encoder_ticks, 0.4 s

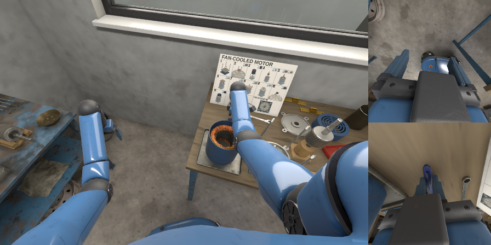R joints 19 41 51 -10 -97 -67, 605 -434 28, -14 -14 -98, 74 -67 -1, 17. L joints 4 30 81 0 -111 -4, 600 255 76, 0 0 -100, 0 -100 0, 94. Torso joints 655. Base. Head -13 53. Camera 103 -16 773, 59 -13 -80, -22 -98 0
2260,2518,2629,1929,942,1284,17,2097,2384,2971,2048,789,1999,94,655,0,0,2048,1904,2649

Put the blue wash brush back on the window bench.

2258,2518,2614,1928,958,1289,0,2098,2384,2972,2048,788,1998,94,655,0,0,2048,1906,2648
